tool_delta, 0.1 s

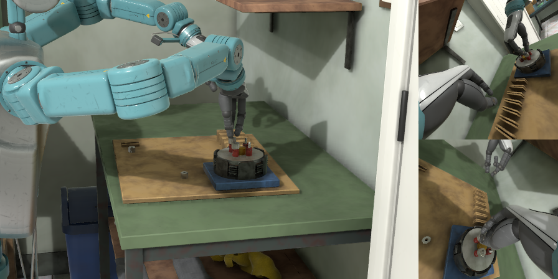R 57 439 1508, 0 100 0, 38 0 92, 5, tips 15 37 125, 24 57 126, 6 57 126. L 27 386 1732, 22 97 -13, -83 26 49, 1, tips 16 -35 124, 16 -59 125, 7 -43 74. Base. Camera 561, 0 29 96, 100 -1 0

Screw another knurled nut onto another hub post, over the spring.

R500500500500500450501t500500500i500500500m500500500 L500500500500500500501t500501500i500500500m500500500 B500500500
